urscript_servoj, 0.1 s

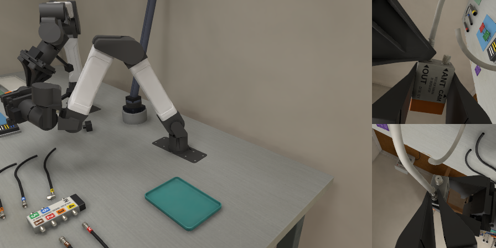R joints 55 14 74 73 130 19, 346 -67 212, 67 -18 -72, -30 82 -48, 11. L joints 29 27 123 -71 35 100, 373 -58 193, 11 -99 11, -1 -11 -99, 44. Camera 690 890 495, -68 -60 -42, -66 75 0
servoj([0.9581, 0.2482, 1.2984, 1.2768, 2.2760, 0.3262]) # right
rq_move(219) # right
servoj([0.4999, 0.4652, 2.1516, -1.2395, 0.6181, 1.7520]) # left
rq_move(104) # left

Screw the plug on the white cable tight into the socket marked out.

servoj([0.9112, 0.1957, 1.3337, 1.2249, 2.1638, 0.3219]) # right
rq_move(232) # right
servoj([0.4999, 0.4652, 2.1516, -1.2378, 0.6178, 1.7517]) # left
rq_move(138) # left
